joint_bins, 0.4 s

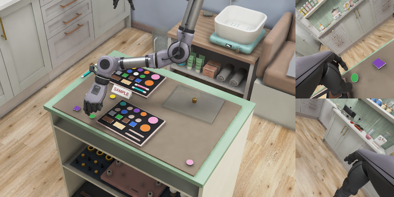R joints 10 9 89 9 -62 0, 545 -327 104, 0 0 -100, 100 0 0, 96, tips 15 -12 123, 26 105 124, 5 106 125, -16 106 122, -40 102 103. L joints 4 25 74 -10 -67 75, 437 566 60, 0 0 -100, -32 -95 0, 22, tips 15 -21 124, 23 -72 126, 5 -44 74, -11 -40 65, -27 -38 59. Torso joints 586. Base. Camera -82 1749 1222, 17 -74 -65, -97 -23 0

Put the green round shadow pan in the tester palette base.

128 128 128 128 128 128 255 128 128 128 128 128 128 128 128 128 128 128 128 128 128 128 133 124 114 123 138 128 58 128 128 128 128 128 128 128 128 128 128 128 128 128 128 128 128 128 128 128
